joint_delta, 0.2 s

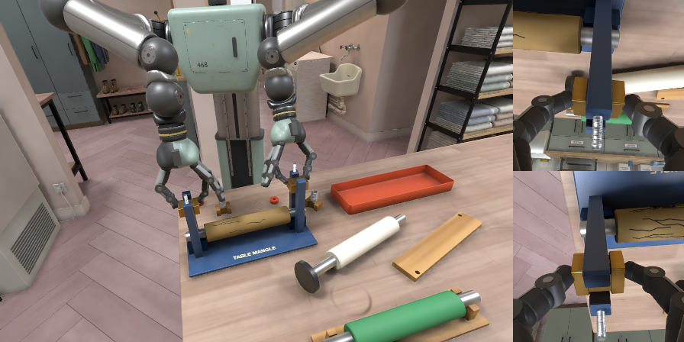R joints 109 10 -116 91 -60 7 60, 586 3 167, 20 8 -98, -38 93 0, 40, tips 0 -30 144, 23 82 144, 0 28 146, -23 78 145. L joints 115 42 -125 136 -76 -28 114, 479 257 168, 46 19 -87, -38 92 0, 40, tips 0 30 144, 23 -80 145, 0 -28 146, -23 -85 142. Torso joints 854. Base. Camera 1071 243 544, -85 -12 -52, -11 99 -5

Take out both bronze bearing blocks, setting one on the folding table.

R533506518507478530504485t500529488i500500500m500457479r500500500 L569496492520503558508485t500471489i500500500m500543480r500496497 T501 B500500500
